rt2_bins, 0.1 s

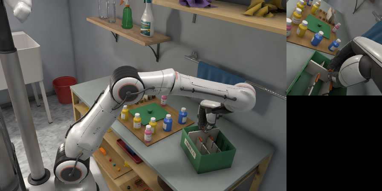R 646 -48 135, 3 7 -100, 24 97 7, 0, tips 21 57 176, 33 77 178, 8 77 178, -15 61 79, -31 59 73. Base. Camera -40 -658 787, 44 75 -50, 88 -48 4

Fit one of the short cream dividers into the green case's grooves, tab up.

0 128 128 122 128 128 128 255 128 128 128 128 128 128 128 128 128 128 128 128 128 128 128 128 128 128
